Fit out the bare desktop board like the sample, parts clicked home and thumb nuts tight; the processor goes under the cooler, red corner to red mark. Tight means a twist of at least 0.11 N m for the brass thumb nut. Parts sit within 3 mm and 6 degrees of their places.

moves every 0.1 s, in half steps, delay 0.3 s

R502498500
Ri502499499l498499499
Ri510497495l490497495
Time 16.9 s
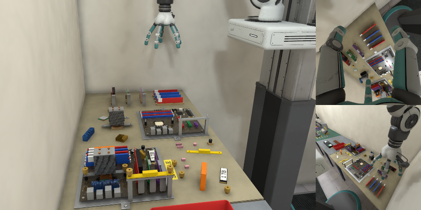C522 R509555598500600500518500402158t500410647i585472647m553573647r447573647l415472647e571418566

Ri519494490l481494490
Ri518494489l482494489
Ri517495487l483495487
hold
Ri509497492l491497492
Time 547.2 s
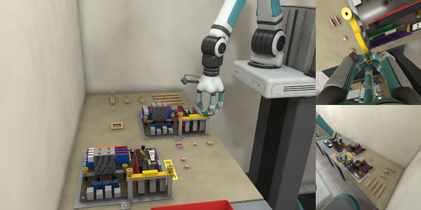C522 R550603497500600500591500541011t500488647i514495647m509512647r492511648l488496646e599461538

R502498502498506500500t500509495i488505493m491488492r509488492
R502498502498540500500l511504494
R500500502500582500500t500511494i486506491m489486490r511487490l513504492
R502498502500600500500t500512493i484507490m488486489r511485489l514505491
R502498502500604500500
R502498502500606500500r511486489
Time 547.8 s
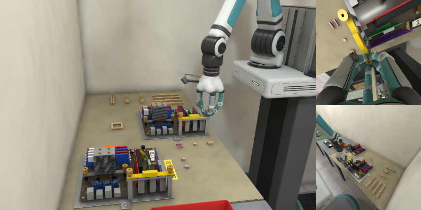C522 R550603497500600500598500520011t500488647i514495647m509512648r492511648l488496647e599461538

R502498500500604500500m489486490
R502498500500604500500
R502498500498604500500
R502498500498604500500
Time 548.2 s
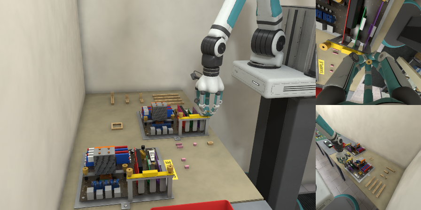C522 R550603497500600500583500444011t500488647i514495647m509512647r492510647l488495646e599461538

R502498500500606500500
R502498498500606500500
R502498498500604500500
R502498498498604500500
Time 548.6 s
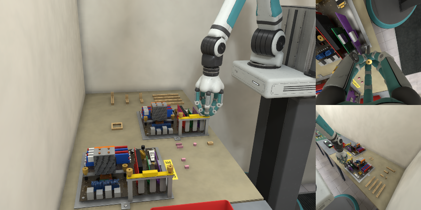C522 R550604498500600500518500402010t500487647i514495647m509511647r492510647l488495646e599461538

R502498498498604500500i485507491m489488491r512488491
R502498498500604500500
R500498498500606500500
R500498498498606500500m490487491r513487489l515507490
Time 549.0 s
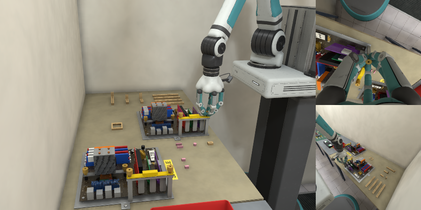C522 R550604498500600500442500419010t500487647i513495647m508511647r491510647l488495647e599461538

R500498498498604502500
R500498498500604502500
R498498498500604500500
R498498498498604500500
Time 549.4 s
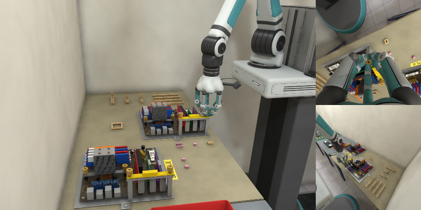C522 R551604498500600500401500486011t500488647i513495647m508512647r491510648l488495647e599461538

R498498498498604500500
R498498498498604500500
R498498500500606500500
R498498500500606502500
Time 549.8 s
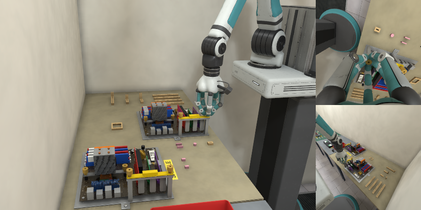C522 R551604497500600500420500561011t500488647i513495647m508512647r491510648l488496647e599461538

R498498500500604502500
R498498502498604500500
R500498502498604500500
R500498502500588500500
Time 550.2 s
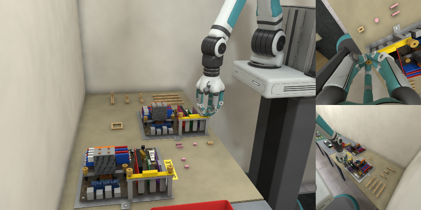C522 R551604497500600501489499599011t500488647i513496647m508512648r491511648l488496646e599461538

R500498502500548500500
hold
hold
Rt500510495i488505493m491488492r512488491l513505492
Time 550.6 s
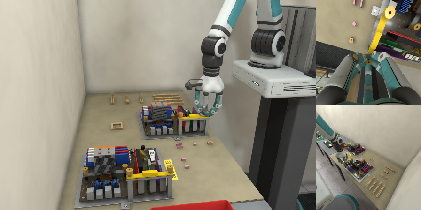C522 R550604497500600500554500584011t500488647i513495647m508512648r492511648l488496646e599461538

Rt500504498i495502497m496495497r505495497l506502497
Rt500499500i501500500m500501500r499500500l499500500
hold
R500498502m500500499r500501500
Rt500499499i500500499m500500499r500501499l500500499
Rt500498499i502499499m501501499r499502499l498499499
Rt500494500i506498500m503504500r497505499l494498500
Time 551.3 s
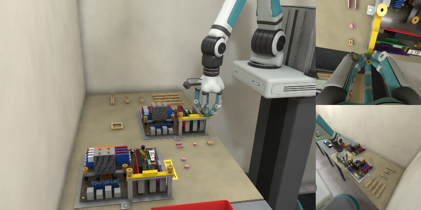C522 R550603497500600500556500583015t500486647i515495647m509514648r490512648l486495647e599461538

Ri505499500m503503499r498504499
Ri502500500m502501499l497499500
Rm500499500r500501500
Rr501500500
R502498502500498500500
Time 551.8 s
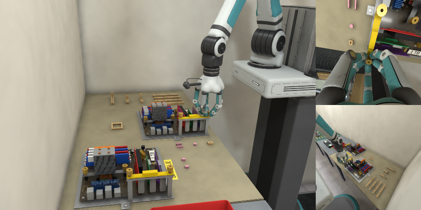C522 R550603497500600500556500583024t500481647i519494647m512517647r488516647l481494647e599461538

R502498502500464500500
R502500502500422500500r500499500
R500500502500400500500
R500500502500396500500
R502498502498396500500
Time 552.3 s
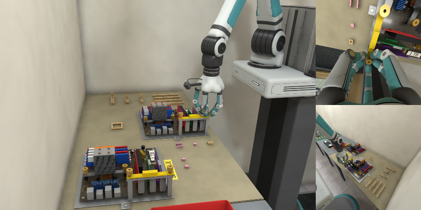C522 R550603497500600500538500592023t500480647i519494646m512516647r489516647l481494646e599461538

R502498502498396500500
R500498502500396500500
R500498502500396500500
R500498502500396500500
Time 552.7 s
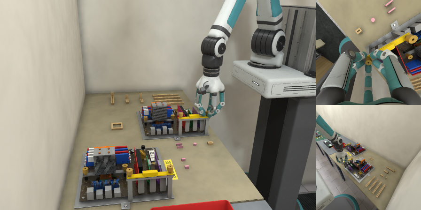C522 R550604497500600500461500592023t500480647i519494646m512516647r488516647l481494646e599461538

R502498504500396502500
R502498502500394500500
R502498502500394500500
R500500502500396500500
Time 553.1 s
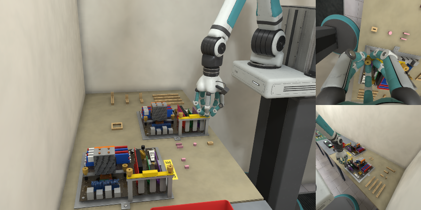C522 R550604497500600500407500537023t500480647i519494646m512516647r488516647l481494646e599461538

R500500502500396500500
R500498502500396500500
R502498502500396500500
R502498502500396500500
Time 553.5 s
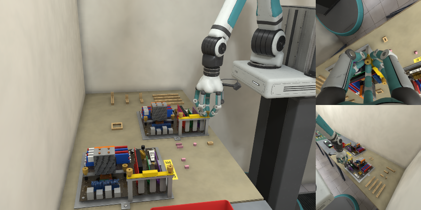C522 R550604497500600500409500458023t500480647i519494646m512516647r488516647l481494646e599461538

R500498502500396500500
R500498502500396500500
R502498502500396500500
R502498502500396500500
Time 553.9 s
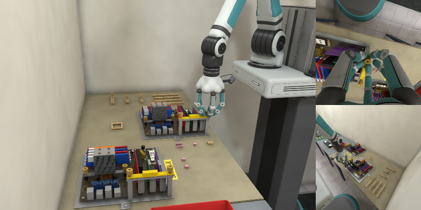C522 R550604497500600500467500406023t500480647i519494646m512516647r488516647l481494646e599461538

R502498502500396500500
R500500502500396500500
R500500502500394500500
R500498502500394500500
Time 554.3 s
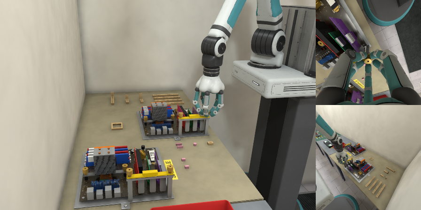C522 R550603497500600500544500410023t500480647i519494646m512516647r488516647l481494646e599461538

R502498502498396500500
R502498502498396500500
R500498504500396502500
R500498502500410502500t500503500i498500501m498497500r502498500l501501501
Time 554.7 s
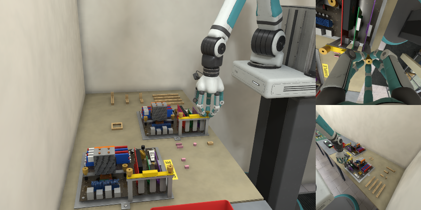C522 R550604497500600500595500470023t500480647i519494646m512516647r488516647l481494646e599461538

R502498502500448500500t500506500i496501501m496495500r503496500l504501501
Ri495502500m496495499r503495500
Rt500506499i494502499r504495499l506502499
Ri494502499m499499498r504495499l506502499
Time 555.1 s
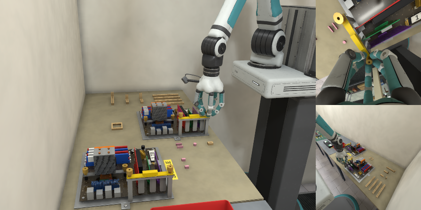C522 R550604497500600500592500538020t500482647i518494647m511515647r489515647l481494647e599461538

Rt500500499i499500499m500499499r501499499l506502499
Rl503501500
Rt500506497i491503495m494492496r506492495l506502496
Rt500512495i483506491m490486491r510487491l512504492
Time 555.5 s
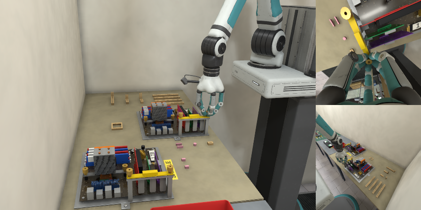C522 R550604497500600500591500541014t500486647i515495648m509513647r491512648l487496647e599461538

Rt500512494i482506490m489486490r511486490l514504491
Rm490486490
Rt500511494l514504491
R502498502500512500500m490485490r512486490
R502498502500552500500t500512493i483506489m490485489r512486489l515504490
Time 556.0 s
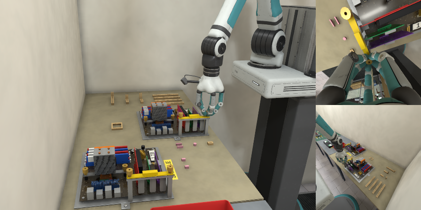C522 R550604497500600500591500541011t500488646i513495647m509512647r492510647l489497646e599461538

R502498502500590500500i482507489m489485489
R502498502498604500500t500513492i481508488m488484488r512485488l516504489
R502498502498604500500t500515491i479510486m486482486r513482486l519504487
R502498502500604500500i479510485
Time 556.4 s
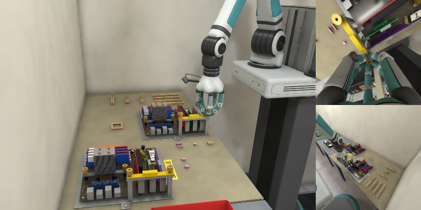C522 R550604497500600500600500505011t500488647i513494647m509512647r492510647l489497646e599461538

R502498500500604500500
R502498500500604500500r514483486
R502498500500606500500
R504498500498606500500
